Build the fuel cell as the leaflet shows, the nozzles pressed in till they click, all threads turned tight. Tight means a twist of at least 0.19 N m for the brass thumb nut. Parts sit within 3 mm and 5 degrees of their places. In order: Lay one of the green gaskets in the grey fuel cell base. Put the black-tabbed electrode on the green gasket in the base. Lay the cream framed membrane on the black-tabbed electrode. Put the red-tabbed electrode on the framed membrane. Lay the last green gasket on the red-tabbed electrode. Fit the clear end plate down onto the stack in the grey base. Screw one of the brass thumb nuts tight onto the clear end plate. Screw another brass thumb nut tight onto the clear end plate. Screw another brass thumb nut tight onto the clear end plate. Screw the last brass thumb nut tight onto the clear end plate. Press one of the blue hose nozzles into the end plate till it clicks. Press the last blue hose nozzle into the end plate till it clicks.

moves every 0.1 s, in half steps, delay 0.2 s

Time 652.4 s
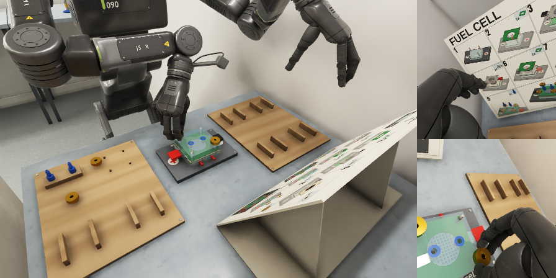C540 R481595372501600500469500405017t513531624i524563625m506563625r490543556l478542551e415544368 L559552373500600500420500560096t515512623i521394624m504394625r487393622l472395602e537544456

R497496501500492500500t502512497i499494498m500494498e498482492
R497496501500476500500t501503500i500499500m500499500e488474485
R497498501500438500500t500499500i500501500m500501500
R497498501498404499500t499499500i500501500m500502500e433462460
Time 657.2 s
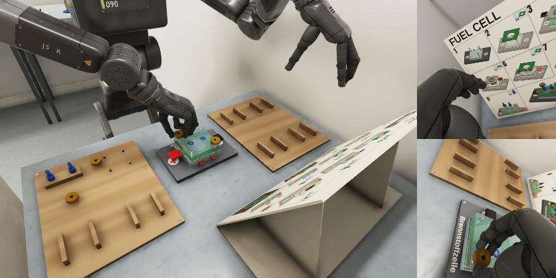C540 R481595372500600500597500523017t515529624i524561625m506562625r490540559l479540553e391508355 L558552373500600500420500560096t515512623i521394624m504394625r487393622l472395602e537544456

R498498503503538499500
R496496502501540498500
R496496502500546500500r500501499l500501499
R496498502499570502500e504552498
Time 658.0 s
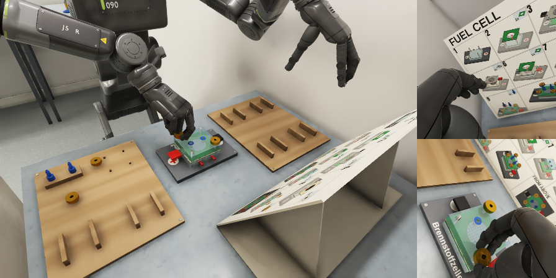C540 R481595372500600500589500454017t514530624i524562625m506562626r490542556l478542551e392515355 L558552373500600500420500560096t515512623i521394624m504394625r487393622l472395602e537544456

R497498501502624501500
R497498501501624503500
R496498502501620503500e583544541
R495496504501582503500
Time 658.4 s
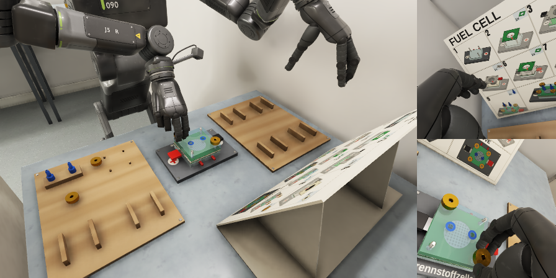C540 R481595372502600500525500403017t515530624i524561625m506562625r490542556l478542551e408523359 L558551373500600500420500560096t515512623i521394624m504394625r487393622l472395602e537544456

hold
hold
hold
hold
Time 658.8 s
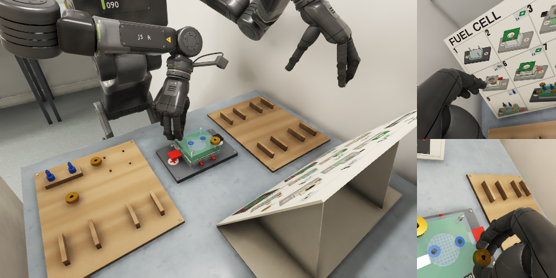C540 R481595372501600500469500405017t515530624i524561625m506562625r490542556l478542551e419529365 L559552373500600500420500560096t515512623i521394624m504394625r487393622l472395602e537544456

R498498503502492501500t501509498i499495499m500495498r500501500
R498498503500476500500t500501500i500499500m500499500r500501500
R496498502500438500500t500499500i500501500m500501500r500499500
R497498501500404500500t499498500m500501500r500499500e437464468
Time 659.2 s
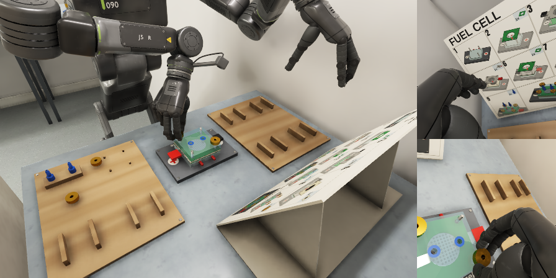C540 R481595372500600500473500404018t515530624i524562625m506562626r490542556l478542551e418528364 L558552373500600500420500560096t515512623i521394624m504394625r487393622l472395602e537544456

R497498501500384500500t499498500i500502500m500502500
R497498501500378500500t499497500i500502500m500502500e411456467
R496498502500380500500t500497500i500503500m500503500
R496496502499382497500t500499500m500503500r500500501l500499501e414466481
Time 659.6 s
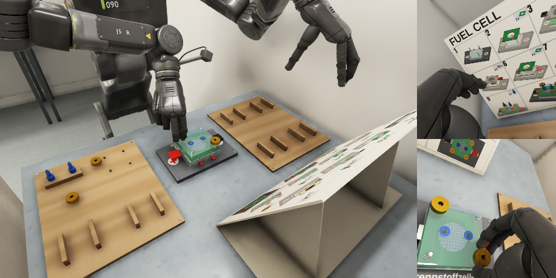C540 R481595372500600500527500404022t515527624i525564625m506564626r490542556l478542551e408523359 L558551373500600500420500560096t515512623i521394624m504394625r487393622l472395602e537544456

R497498501501388498500i500502500r500500503l500499503
R497498501501394498500i499501500m500501499r500499504l500499504e462444496 Le498500499
R500496500501414498500i499501500r500499502l500499502
R500496500501440498500r500499505l501498503
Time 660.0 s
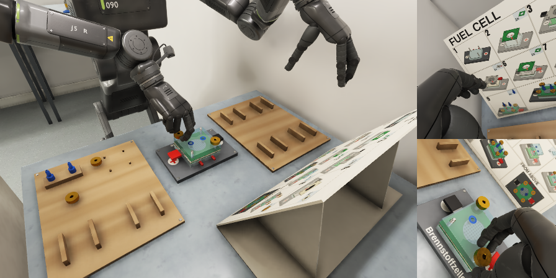C540 R480595373499600500589501454027t515525624i525567625m506568626r490541557l478541552e392515355 L558552373500600500420500560096t515512623i521394624m504394625r487393622l472395602e537544456

R502498501501458498500
R499498502501466498500r500500504l501499504
R498496499498466499500r500500502l500500503e525468510
R499496497498466499500r500500502l500500502
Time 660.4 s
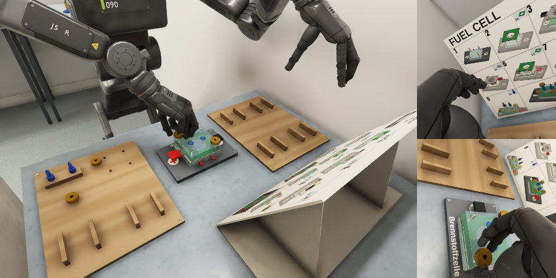C540 R480595373500600500600500500027t515526624i524568625m506568625r490540563l479539556e392504356 L558552373500600500420500560096t515512623i521394624m504394625r487393622l472395602e537544456

R500498500500466500500
R498500503500456500500e462594484
R496498502500442500500e463616490 Le504494501
R496498499500432500500e479614498
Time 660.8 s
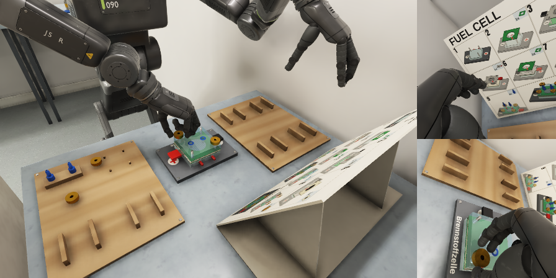C540 R481595372500600500597500523027t515526624i524568625m506568625r490540566l478539559e393504356 L558552373500600500420500560096t515512623i521394624m504394625r487393622l472395602e537544456

R497496501501424498500e509602508
R499500502498406499500
R499500502498390499500
R501498503498380499500
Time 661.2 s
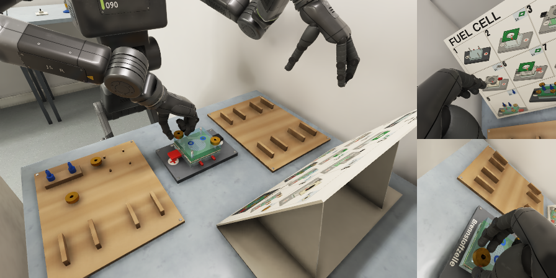C540 R480595372500600500578500563027t515526624i524568625m506568625r490540566l478539559e390525356 L558551373500600500420500559096t515512623i521394624m504394625r487393622l472395602e538543456

R501496503500378500500e620502537
R499498504498376499500
R501496503498392499500e607480545
R499496502497434501500
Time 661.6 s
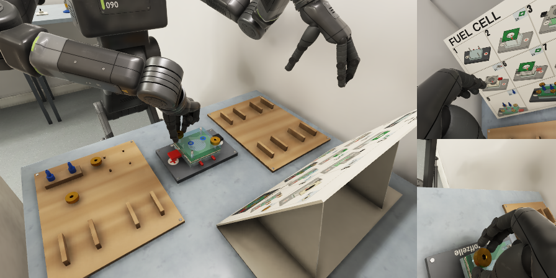C540 R480595372501600501511499599027t515526624i524568625m506568625r490540566l478539559e408532361 L558552373500600500420500560096t515512623i521394624m504394625r487393622l472395602e538543456

hold
hold
hold
hold
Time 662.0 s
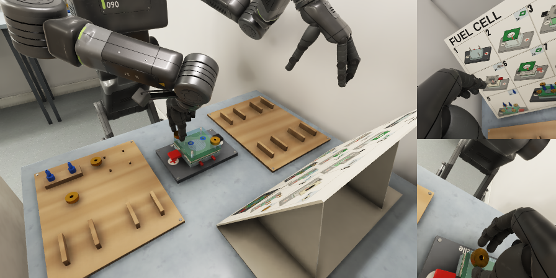C540 R481595373501600501462499592027t515525624i524568625m506568625r490540566l478539559e421529366 L559552373500600500420500560096t515512623i521394624m504394625r487393622l472395602e538543456

hold
Rt500504500i500496500m501497500
R497498501500504500500t500505500i500495500m501496500
R497498501500510500500t500505500i500495500m500496500
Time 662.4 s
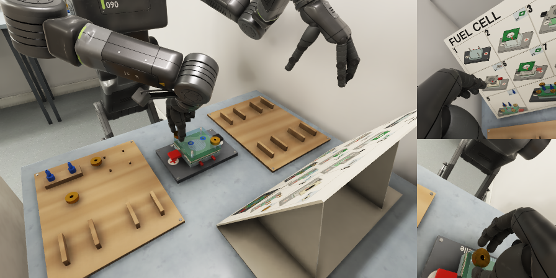C540 R481595372501600500462500592027t515525624i524567625m506568625r490540566l478539559e421529367 L558552373500600500420500560096t515512623i521394624m504394625r487393622l472395602e538543456

R496498502500522500500t500499500i500494500m500496500
R496500502500558500500i500499500m500496501
R496500499500594500500m500496500e413504461
R497498498500616500500t501502500i500499500m500499500
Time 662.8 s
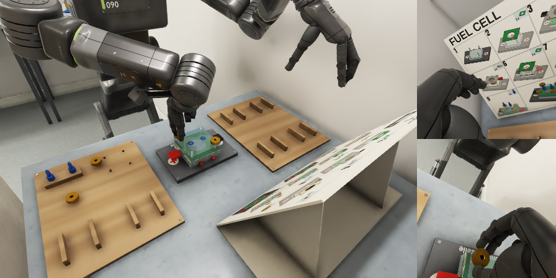C540 R481595373500600500473500596021t514527625i524562626m506563625r490540566l478539559e420529366 L559552373500600500420500560096t515512623i521394624m504394625r487393622l472395602e538543456

R497496498500622500500t501509498i499494498m500497498r500500499e385490463
R497496501501620498500t502515497i499490498m499494497r500500497l501501498
R497496501501616498500t502518495i498489497m499491496e411460478
R497496501501598498500t503517495r500500497l501501497
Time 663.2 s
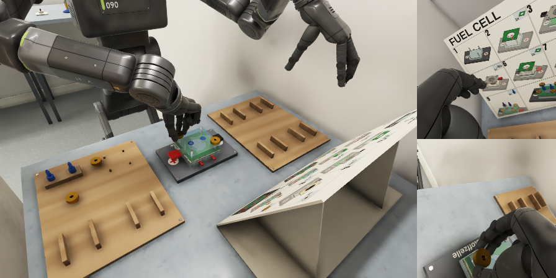C540 R481595372499600499548501588019t514528624i524562626m507563626r490540565l479539559e401529358 L558551373500600500420500560096t515512623i521394624m504394625r487393622l472395602e538543456

R497496501501574498500t503517495i498489496m500490496r500500497e470444492
R500496500501560498500r500500497l500500498
R497496501498556499500r500500497l500500498
R497496501498554499500e518434502
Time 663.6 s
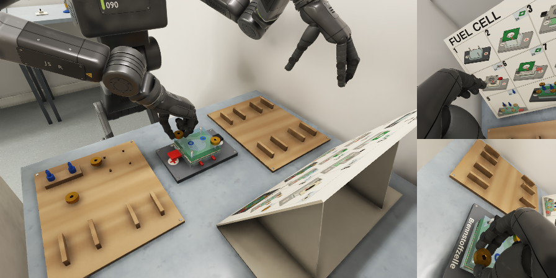C540 R481595372500600500590500544017t514529624i525561626m506562626r490540561l479540556e388521355 L558552373500600500420500560096t515512623i521394624m504394625r487393622l472395602e538543456

R496496502500550500500r500501497l500501498
R496496502502548501500
R496496502500548500500l500501498
R496496502500548500500r499501499l500501498
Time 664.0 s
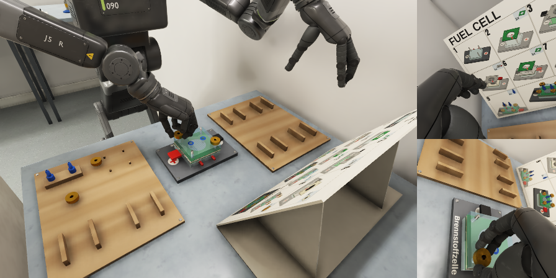C540 R481595372500600500600500509017t514529624i525561626m506562626r491541558l479541553e390509355 L559552373500600500420500560096t515512623i521394624m504394625r487393622l472395602e538544456

R496496502500560500500e498540499
R496498502500582500500
R499496502500602500500t504516495r500501499e537550506
R497496501500616500500
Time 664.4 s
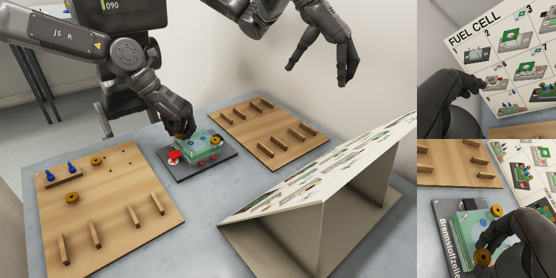C540 R481595372500600500596500472017t514530624i525561626m506562626r490542557l478542551e388514355 L558551373500600500420500560096t515512623i521394624m504394625r487393622l472395602e538543456

R499496502500620500500e586540519
R498496503499624502500
R498496503501622503500e599538535
R498496503501622503500
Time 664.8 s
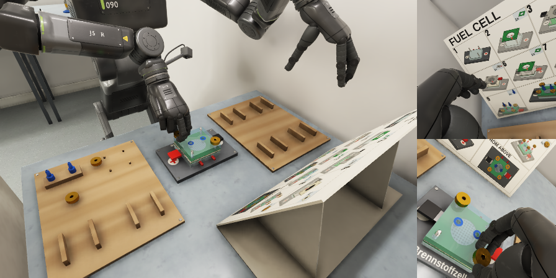C540 R481595372501600501548500412017t515529624i525561626m506562625r490542556l478542551e398524357 L558552373500600500420500560096t515512623i521394624m504394625r487393622l472395602e538543456

R498496503501608503500
R498496503501566503500
hold
hold
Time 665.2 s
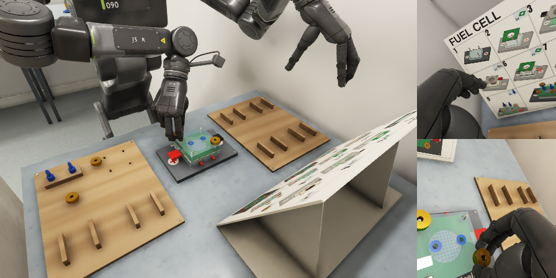C540 R481595372501600500474500404017t515529624i525561626m506561625r490542556l478542551e415532364 L558552373500600500420500560096t515512623i521394624m504394625r487393622l472395602e538543456

R498496503500492500500t502516496m500492497r500501500
R498496503500476500500t501507499i499495499m500496499e491482492
R498496503500438500500t500499500i500501500m500501500r500499500
R499496502500404500500r500499500
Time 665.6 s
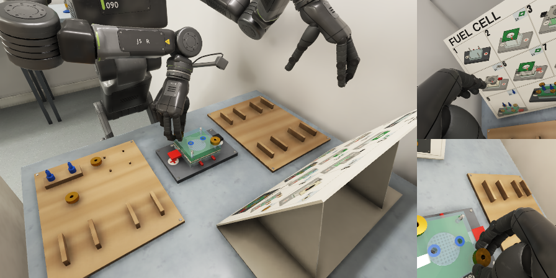C540 R481595372501600500472500404017t516529624i525561626m507561626r490543556l478542551e417534365 L558552373500600500420500560096t515512623i521394624m504394625r487393622l472395602e538543456

R497498501500384500500t499498499i500501499m500501499e413462461
R496498502500378500500t500498500i500502500m500502500e410454466
R498496503500378500500t500496500i500504500m500504500
R498496503501382498500i500504500
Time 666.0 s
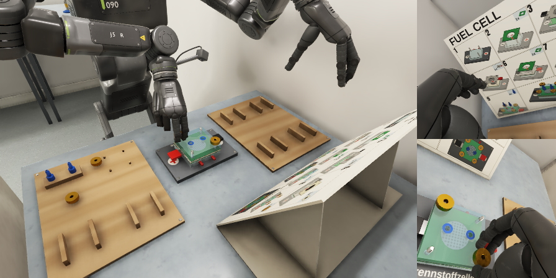C540 R481595372500600500537500407021t516527624i525563626m506564626r490542556l478542551e407527360 L558552373500600500420500560096t515512623i521394624m504394625r487393622l472395602e538543456

R497498501501390498500t500499500e430458486
R497500501501396498500t500501500i499503500m500502500r500498502l500499501
R500498500499412497500m500501500r500499506l501498505e491434499
R500496500501434498500i499501500r500499506l500499504
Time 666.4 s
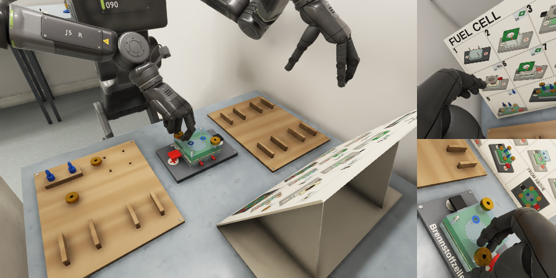C540 R480595373499600500592501462028t516524624i525567626m506567626r490542556l478542551e390519355 L558552373500600500420500560096t515512623i521394624m504394625r487393622l472395602e538543456

R500496500501452498500l500499503e526440508
R500496500501460498500i500499500r500500502l500500502e526460508
R499498497498460499500t499500500r500500502e511492502
R500500500498460499500r500500502l500500502e489538495
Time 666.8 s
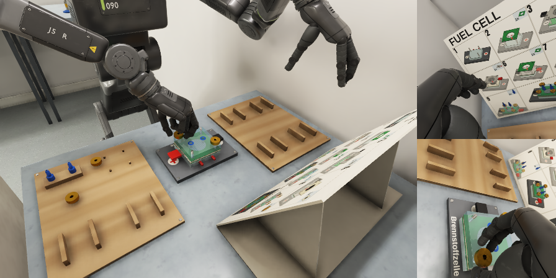C540 R480595373500600500600500505028t516525624i524569626m506568626r490540562l478540556e391507356 L558551373500600500420500560096t515512623i521394624m504394625r487393622l472395602e538543456

R499498502500452500500r500500502e472578491
R496498502500442500500r500500502l500500502e477602494
R497496501500434500500e489602502
R497498501500426500500l501500501e510594509
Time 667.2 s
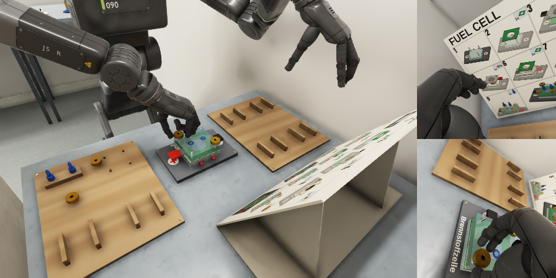C540 R481595372500600500594500535028t515525624i524568626m506568626r490540565l478540558e390511355 L558552373500600500420500560096t515512623i521394624m504394625r487393622l472395602e538543456

R499498502498410499500l501499501
R498500503498390499500
R501498503498380499500
R501498503500378500500
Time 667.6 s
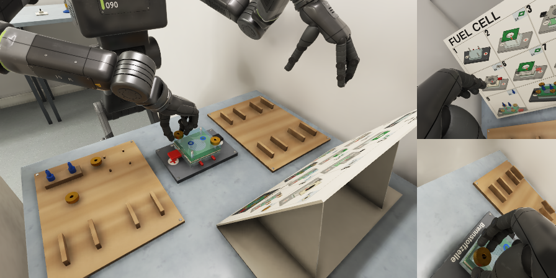C540 R480595372500600500561500579028t515525624i524568626m506568626r490540566l479539559e392529356 L558552373500600500420500560096t515512623i521394624m504394625r487393622l472395602e538543456

R501498503500378500500e624492545
R498498503499388502500
R497496501497428501500
hold
